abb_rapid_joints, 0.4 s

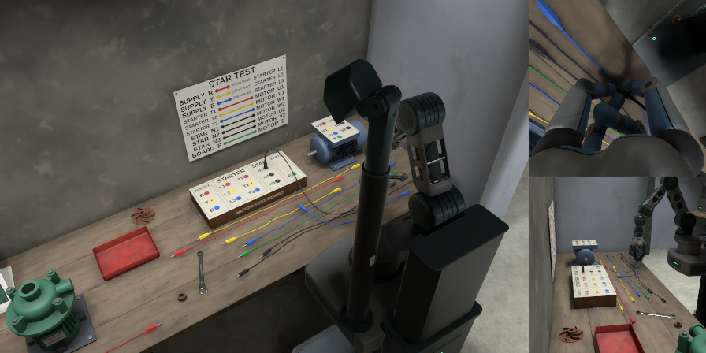R joints 103 -97 22 130 4 27 -102, 320 -214 812, 1 -6 -100, -8 99 -7, 0, tips 0 -17 157, 24 0 161, 0 -23 99, 3 0 145. Torso joints 566. Base. Camera -532 624 2006, 67 -32 -67, -49 -87 -7
MoveAbsJ [102.5,-96.7,21.5,130.4,4.1,27.3,-102.3], vmax, fine, tool0;
g_MoveTo 0.0;
Set_thumb [0.0,-16.6,156.9];
Set_index [24.2,0.0,160.9];
Set_middle [0.0,-23.4,98.5];
Set_ring [2.8,0.0,144.9];
Set_torso [565.7];
Set_base [0.0,0.0,0.0];

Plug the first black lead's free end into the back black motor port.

MoveAbsJ [103.8,-96.5,14.8,130.8,3.3,31.3,-94.3], vmax, fine, tool0;
Set_thumb [0.0,-17.1,156.8];
Set_index [5.8,0.0,152.8];
Set_middle [0.0,-23.4,98.9];
Set_ring [10.3,0.0,139.3];
